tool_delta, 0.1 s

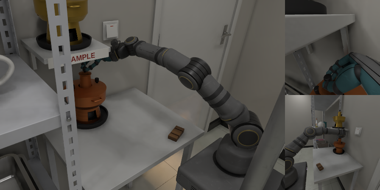R -208 384 876, -56 54 -63, -75 -1 66, 12, tips 13 24 104, 18 49 105, 4 49 105. Base. Camera 1427, 4 49 87, 100 -7 0

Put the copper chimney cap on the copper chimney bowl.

R498500501500498500488t501511497i499492497m500496498 B500500500
